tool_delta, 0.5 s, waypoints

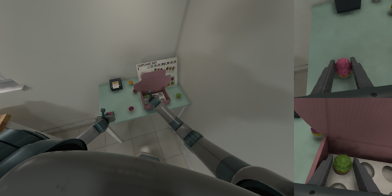R 7 781 571, -23 66 72, 95 0 30, 54. L -324 786 392, -13 71 69, 98 0 19, 41. Base. Head 11 54. Camera 825, 0 82 58, 100 0 0

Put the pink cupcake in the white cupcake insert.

R526502430500500500500 L542539471500499500499 B500500499 E499500
